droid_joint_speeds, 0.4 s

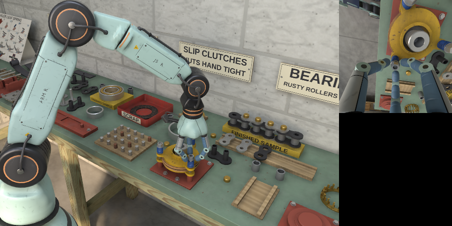R joints 40 12 106 9 53 -26, 336 -287 113, 0 -1 -100, 94 -33 1, 27, tips 0 -22 147, 18 11 146, -18 11 146. Torso joints 160. Base. Camera -337 -685 707, 71 51 -49, 59 -81 0

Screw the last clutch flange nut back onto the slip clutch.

[0.00, 0.00, 0.00, 0.00, 0.00, -2.23, 0.81, 0.000, 0.000, 0.000, 0.000, 0.000, 0.000, 0.000, 0.000, 0.000, 0.000, 0.000, 0.000, 0.000]
